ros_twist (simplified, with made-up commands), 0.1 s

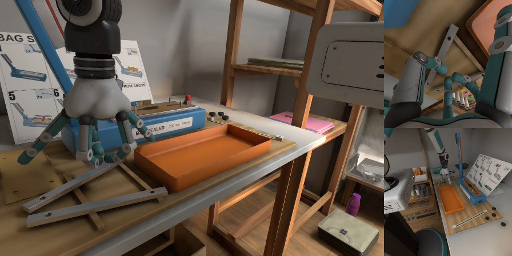R 421 374 59, 0 1 -100, -100 9 0, 16, tips 0 -17 130, 111 -36 131, 10 13 131, -9 13 131, -111 -36 131. Base. Camera 33 494 264, 72 -61 -33, -63 -78 6

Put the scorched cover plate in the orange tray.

twist: {linear: {x: 0.004, y: -0.192, z: 0.070}, angular: {x: -0.10, y: 0.03, z: -1.96}}
gripper: {position: 0.015}
thumb: {thumb_x: 0.000, thumb_y: 0.052, thumb_z: -0.033}
index: {index_x: -0.028, index_y: 0.004, index_z: 0.025}
middle: {middle_x: -0.036, middle_y: -0.040, middle_z: -0.027}
ring: {ring_x: 0.029, ring_y: -0.042, ring_z: -0.027}
little: {little_x: 0.015, little_y: 0.011, little_z: 0.015}
cmd_vel: {linear: {x: 0.000, y: 0.000}, angular: {z: 0.00}}
